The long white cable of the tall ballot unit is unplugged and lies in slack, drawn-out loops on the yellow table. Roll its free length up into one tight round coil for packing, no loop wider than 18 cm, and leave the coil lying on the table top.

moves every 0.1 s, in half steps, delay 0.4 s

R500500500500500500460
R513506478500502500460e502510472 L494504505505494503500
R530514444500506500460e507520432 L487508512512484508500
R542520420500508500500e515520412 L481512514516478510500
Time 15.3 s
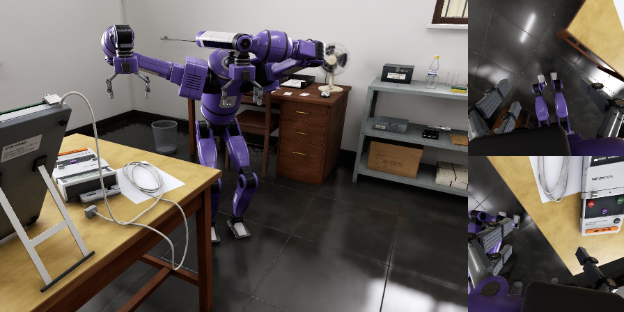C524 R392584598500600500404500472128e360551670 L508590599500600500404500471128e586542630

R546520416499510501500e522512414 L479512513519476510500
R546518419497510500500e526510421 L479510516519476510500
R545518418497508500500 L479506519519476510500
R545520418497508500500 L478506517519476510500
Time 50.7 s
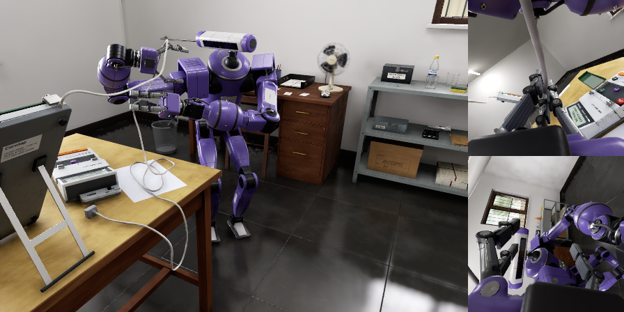C524 R450550594594518528483598495108e364588640 L409577557416474453447551567001e537612616

hold
hold
hold
hold
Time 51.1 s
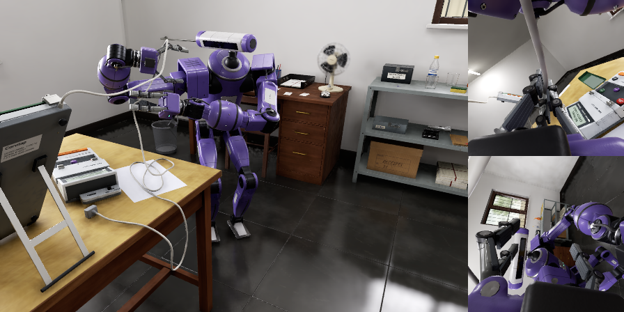C524 R450550594594518528483598495108e364588640 L409577557416474453447551567000e537612616

hold
L515512511504500502500
L531524523508502503500e539518505
L541530528511504504500
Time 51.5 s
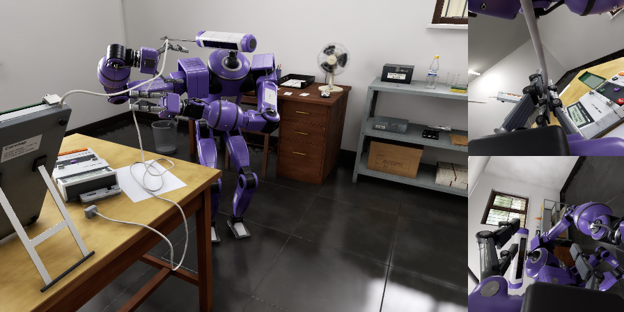C524 R450550594594518528483598495108e364588640 L409577557416474453447551567000e537612616

L541528528511504504500
L538528528510502502500
L538530528508502503500
L538530528510504505500
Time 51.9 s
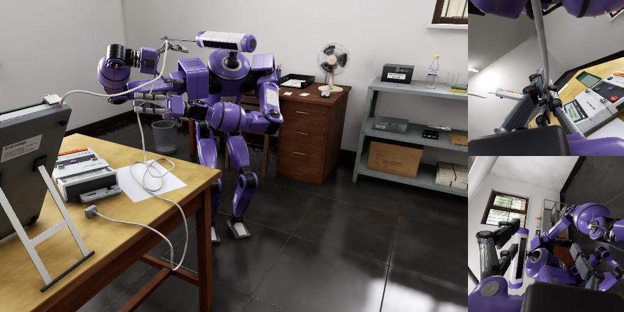C524 R450551594594518528483598495108e365588640 L413581561416475452447548570000e541614617

L535528525510504505540
L522518513506502500540
L507510502503500500540
L500502500500500500540
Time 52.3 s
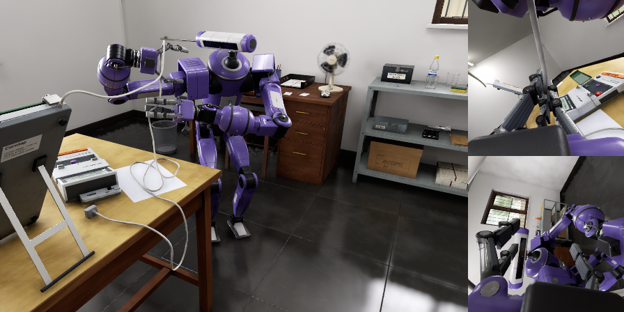C524 R450551594594517528483598495108e365588640 L421587567415477452447541574000e551619619

L499500501499502501540
L500498500499502501540
L501500499500500500540
L500500500500500500540
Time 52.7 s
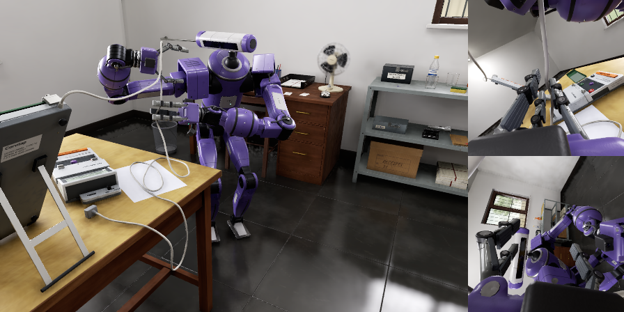C524 R450550594594517528484599495108e365589640 L425590570415478452447537576026e557623622

L500500500500500500528
hold
L500500500
hold
